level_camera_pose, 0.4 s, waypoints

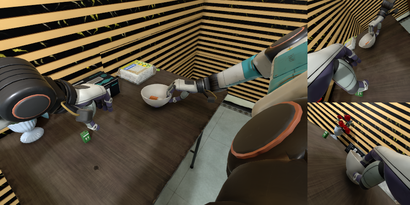R 72 441 586, -58 81 6, -81 -58 10, 0, tips 17 41 119, 20 58 121, 6 51 121, -11 51 118, -26 59 108. L -141 300 320, 5 99 16, -29 17 -94, 50, tips 15 -15 122, 21 -80 123, 4 -80 123, -13 -81 120, -28 -82 106. Camera 503, 0 62 79, 100 0 0
R518610396442581506419442510000t500500500i500500500m500500500r500500500l500500500 L465575330505599516471517406050t500500500i500500500m500500500r500500500l500500500

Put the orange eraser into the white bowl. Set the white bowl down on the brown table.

R519615398442581507419442510001t500499500i501501500m500501500r500501500l500501500
